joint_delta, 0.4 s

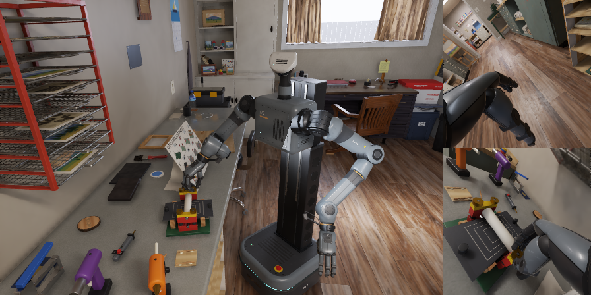R joints 31 32 -47 117 11 -95 69, 546 -77 867, 1 1 -100, 99 -16 1, 17, tips 8 29 122, 25 58 123, 6 66 125, -14 42 56. L joints -52 36 -9 116 -21 -43 83, 241 435 634, 0 0 -100, -71 -70 0, 96, tips 17 13 122, 29 -106 123, 6 -107 125, -18 -107 121. Torso joints 605. Base. Camera 1058 923 1568, -51 -76 -41, -82 57 -4

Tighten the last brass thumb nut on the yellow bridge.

R500500501500500499501511t503494500i501509500m500507499r500499503 B500500500
